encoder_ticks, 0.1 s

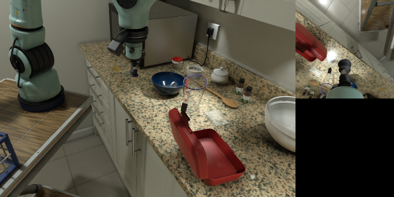R joints 101 9 6 110 -1 62 -104, 147 -496 316, 0 0 -100, -15 99 0, 40. Camera -352 -674 592, 80 22 -55, 29 -96 4
3200,2147,2115,3294,2037,2752,868,40

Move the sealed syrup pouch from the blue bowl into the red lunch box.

3145,2146,2138,3332,2033,2715,925,40
